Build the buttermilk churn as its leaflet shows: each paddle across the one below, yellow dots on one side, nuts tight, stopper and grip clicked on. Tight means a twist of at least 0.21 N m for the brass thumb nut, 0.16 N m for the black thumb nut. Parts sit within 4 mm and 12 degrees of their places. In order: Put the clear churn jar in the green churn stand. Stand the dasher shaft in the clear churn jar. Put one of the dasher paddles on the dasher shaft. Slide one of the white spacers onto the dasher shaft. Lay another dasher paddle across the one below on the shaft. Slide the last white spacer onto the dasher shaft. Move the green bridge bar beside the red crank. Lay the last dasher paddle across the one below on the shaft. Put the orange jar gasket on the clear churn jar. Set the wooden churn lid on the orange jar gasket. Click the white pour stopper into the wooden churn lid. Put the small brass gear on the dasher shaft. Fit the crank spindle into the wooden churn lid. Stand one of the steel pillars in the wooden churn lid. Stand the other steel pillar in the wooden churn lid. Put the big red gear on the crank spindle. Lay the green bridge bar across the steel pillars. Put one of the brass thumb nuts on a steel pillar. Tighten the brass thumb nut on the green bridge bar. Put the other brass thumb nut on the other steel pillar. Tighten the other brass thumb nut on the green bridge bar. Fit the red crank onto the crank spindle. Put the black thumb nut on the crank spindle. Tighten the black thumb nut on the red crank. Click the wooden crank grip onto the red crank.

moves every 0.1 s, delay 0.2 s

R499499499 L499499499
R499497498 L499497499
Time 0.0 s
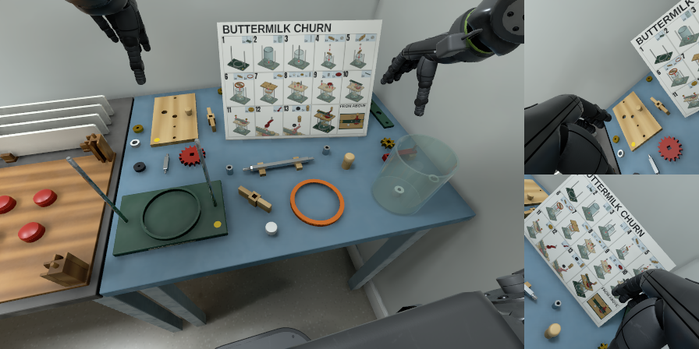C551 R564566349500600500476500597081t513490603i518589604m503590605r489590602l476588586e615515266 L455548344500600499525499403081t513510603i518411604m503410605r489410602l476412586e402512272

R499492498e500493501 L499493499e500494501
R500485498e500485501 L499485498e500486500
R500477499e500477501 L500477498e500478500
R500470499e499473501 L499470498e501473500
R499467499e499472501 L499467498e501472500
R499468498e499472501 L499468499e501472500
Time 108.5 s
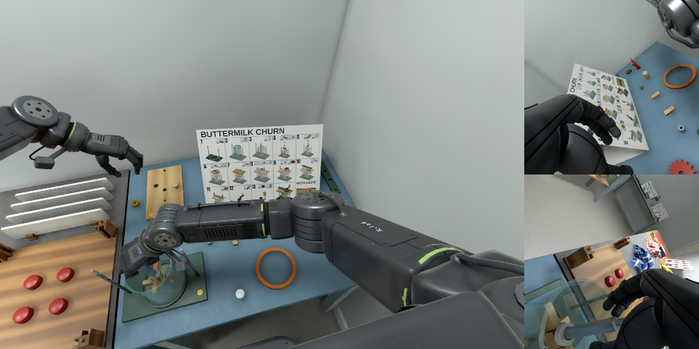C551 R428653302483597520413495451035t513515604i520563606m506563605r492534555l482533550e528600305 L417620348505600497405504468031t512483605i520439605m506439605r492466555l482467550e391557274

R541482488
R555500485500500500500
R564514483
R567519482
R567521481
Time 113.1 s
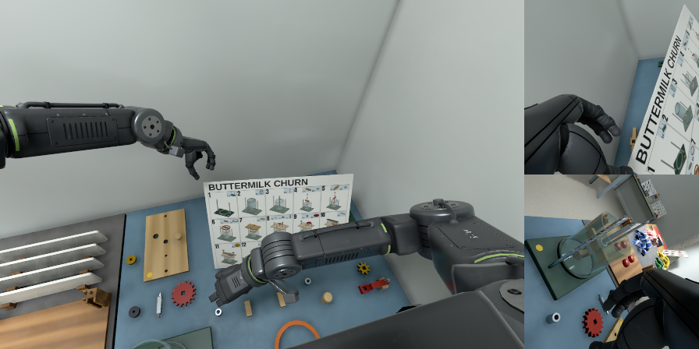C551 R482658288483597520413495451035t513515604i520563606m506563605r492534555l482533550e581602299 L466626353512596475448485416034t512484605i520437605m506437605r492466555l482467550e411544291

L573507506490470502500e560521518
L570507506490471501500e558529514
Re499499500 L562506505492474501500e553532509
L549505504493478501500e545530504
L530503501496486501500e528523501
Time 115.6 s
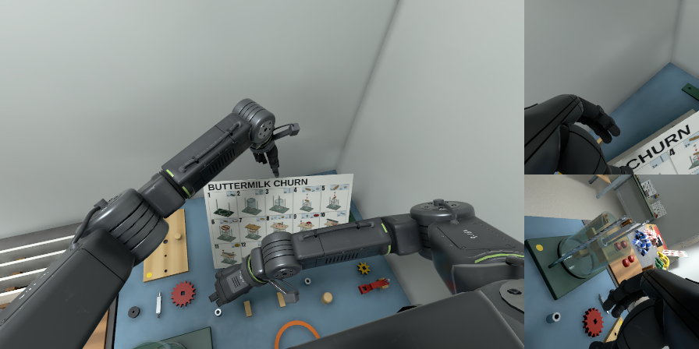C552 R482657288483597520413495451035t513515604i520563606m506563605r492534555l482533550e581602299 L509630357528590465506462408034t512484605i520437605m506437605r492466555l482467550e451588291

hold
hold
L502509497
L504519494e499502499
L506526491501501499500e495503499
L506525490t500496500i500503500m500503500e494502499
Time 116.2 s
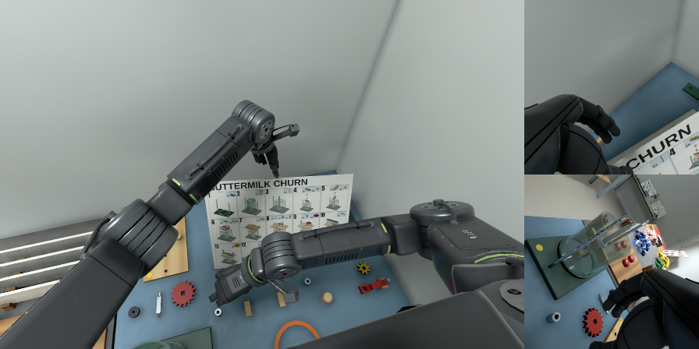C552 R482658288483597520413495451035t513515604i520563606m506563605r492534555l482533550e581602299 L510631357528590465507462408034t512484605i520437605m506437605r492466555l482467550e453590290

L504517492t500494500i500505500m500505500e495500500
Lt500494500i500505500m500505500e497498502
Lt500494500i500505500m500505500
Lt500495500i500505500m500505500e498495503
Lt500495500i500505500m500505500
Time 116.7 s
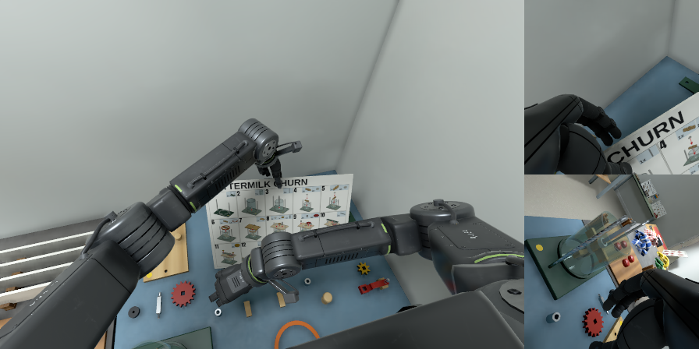C551 R482658288483597520413495451035t513515604i520563606m506563605r492534555l482533550e581602299 L512640355528590466506463407025t512479605i520441605m506441605r492466555l482467550e451591290

Lt500495500i500506500m500505500
Lt500495500i500506500m500505500
Lt500495500i500506500m500505500
Lt500494500i500506500m500506500
Lt500494500i500506500m500506500
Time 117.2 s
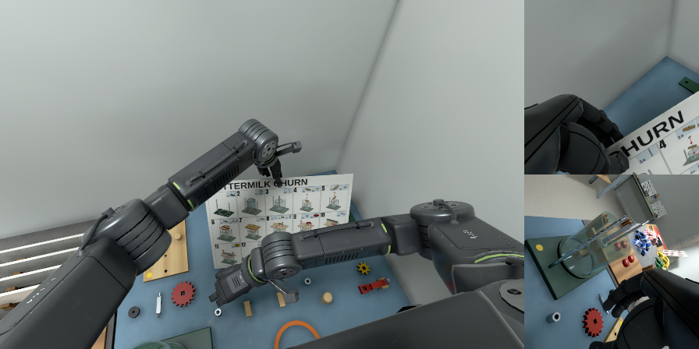C552 R482658288483597520413495451035t513515604i520563606m506563605r492534555l482533550e581602299 L512640354528590466506463407009t513471605i520450606m506449605r492466555l482467550e450590291

Lt500499500i500506500m500506500
Lt500496498i500502499m500501499
Lt501491497i499504498m499502498r500500499
L500499498t501486495i498504497m499503497r500500497l500500498
L500496491503500500500t501484494i499504497m499504498l501500498e489500500
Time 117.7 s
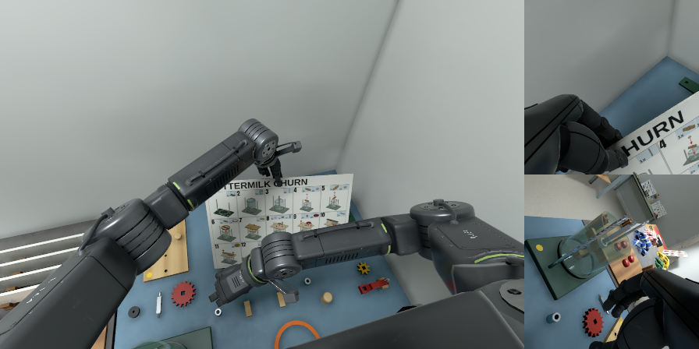C551 R482658288483597520413495451035t513515604i520563606m506563605r492534555l482533550e581602299 L512640355528590466506463407001t513469605i520456606m506456606r492466555l482467550e450590291

L500492484506500500500t502484494i499506497m500504498e479500500
L500489478509500500500t502486495m500505498r500500498l501499498e471499500
L500488475510500500500t501487496i498508497m500506497r500500498e471496501
L501488474510500500500e473493501
L501488472510500500500r500500498l500500498e475490502
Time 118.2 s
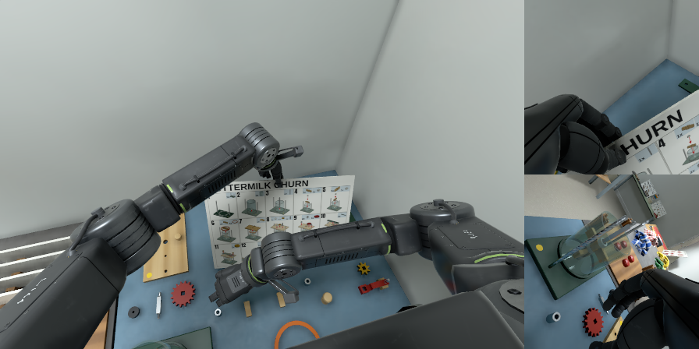C552 R482658287483597520413495451035t513515604i520563606m506563605r492534555l482533550e581602299 L512638350528592473506470405000t513466604i521455606m505455605r492466552l482466547e442590290

L501487472510500500500e477488502
L501485472510500501500e480485504
L501481477508500501500r500499498l500500498e485480507
L500476482506500500500e489475509
L500472488e491469511
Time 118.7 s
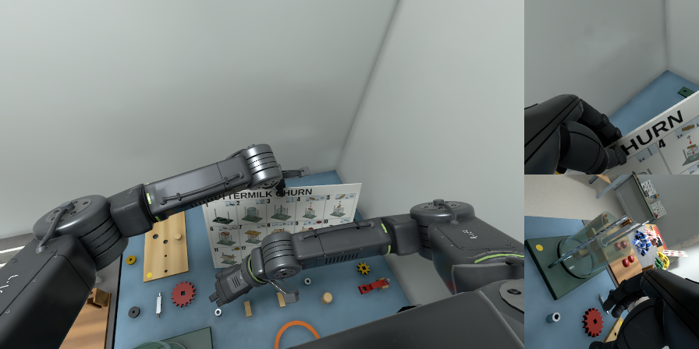C552 R482658288483597520413495451035t513515604i520563606m506563605r492534555l482533550e581602299 L513634341527595486507483402000t513466605i520455606m506455605r492466550l482466545e433587291

L500470490502501500500e493467511
L500471492502501500500t502487495r500499499l500499499e496466511
L500473492e497468509
L499480494501500500500e499477506
L499489496e500487503
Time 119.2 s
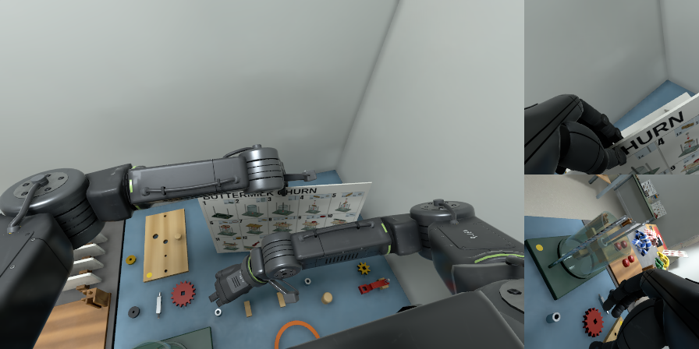C552 R482658288483597520413495451035t513515604i520563606m506563605r492534555l482533550e581602299 L513623336527596492506490401000t512466605i520455605m506455605r492465548l482466543e429575295

hold
hold
hold
hold
hold
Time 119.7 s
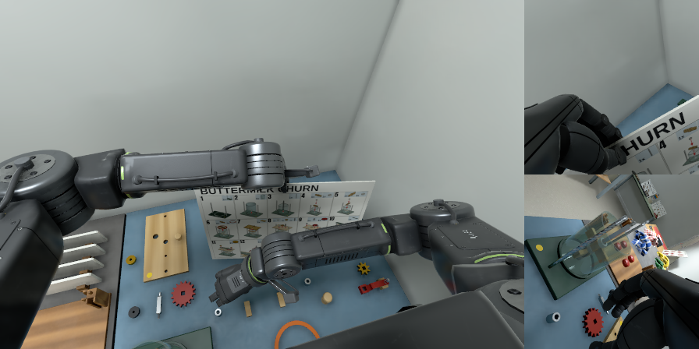C551 R482658288483597520413495451035t513515604i520563606m506563605r492534555l482533550e581602299 L513619335527596493507491401000t512466605i520455605m506455605r492464547l482465542e429569296

L475498497e477486496
L451498496e457481489
L430498495m499507496e439482479
L424498493500500500500e436488471
L423498493e438492465
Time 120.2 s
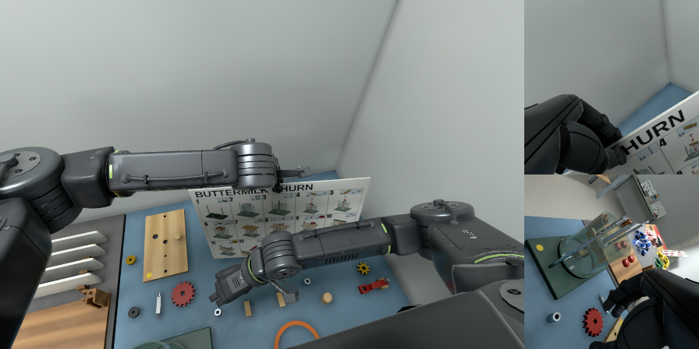C552 R482658287483597520413495451035t513515604i520563606m506563605r492534555l482533550e580602299 L504619334527596493506491401000t512466605i520456605m506455605r492464547l482465542e417564293

L425498493e440496459
L427498494
L429498494
L438499495
L450499495
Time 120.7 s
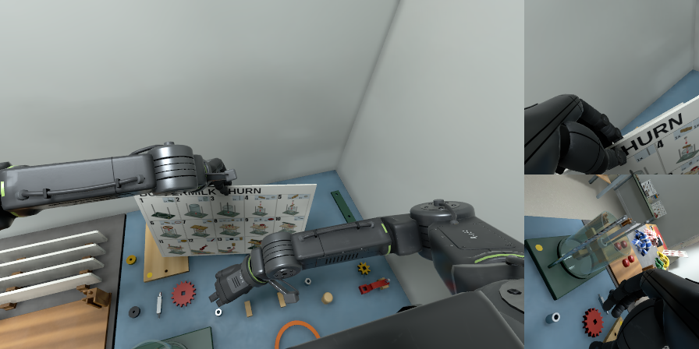C552 R482658288483597520413495451035t513515604i520563606m506563605r492534555l482533550e581602299 L477618333527596493506491401000t512467605i520455605m505456604r492464547l482465542e398563281

L469499497
hold
hold
hold
hold
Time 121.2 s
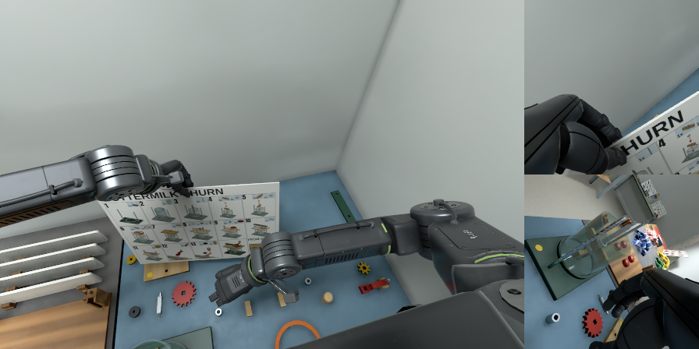C551 R482658288483597520413495451035t513515604i520563606m506563605r492534555l482533550e582602299 L457618332527596493506491401000t512467605i520455605m505456604r492464547l482465542e386561268

hold
R505496498498502498500t500496500i500505500m499505501
R510495496495505494500
R520502495490510488500t500496500i500504500
R527513493485514483500m500501500
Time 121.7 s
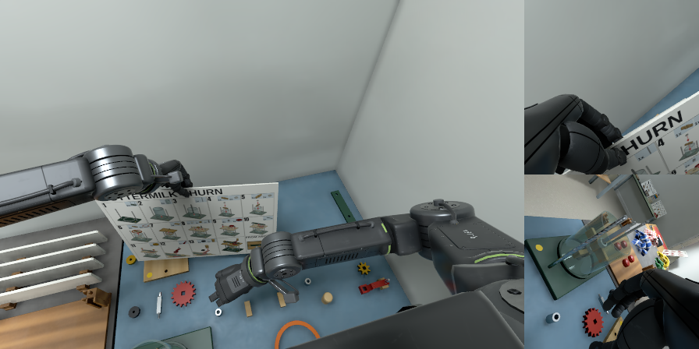C551 R483657288484597519412495452039t513514604i520565606m505565605r492534555l482533550e582602299 L457618332527596493506491401000t512467605i520455605m505456604r492464547l482465542e386561268

R533523493481516479500
R536526494480518478500
R538525497482520477500
R539523500485522477500
R540521503488523476500
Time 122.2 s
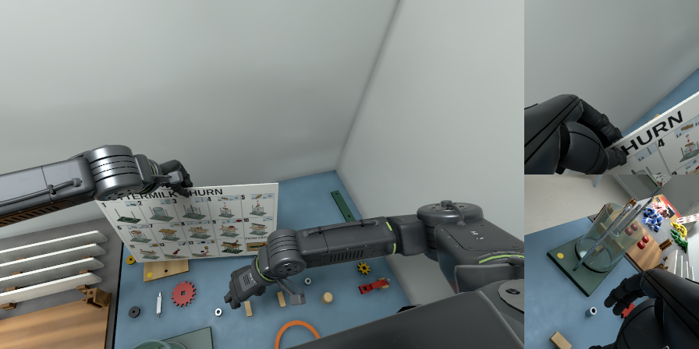C551 R496664285511599496405510471044t513511604i520568606m505568606r492534555l482533550e585601297 L457618332527596493506491401000t512467605i520455605m505456604r492464547l482465542e386561268

R541519505489524476500
R540518509490524476500
R536518513491524477500
R531517518495526480500
R527517522500529483500
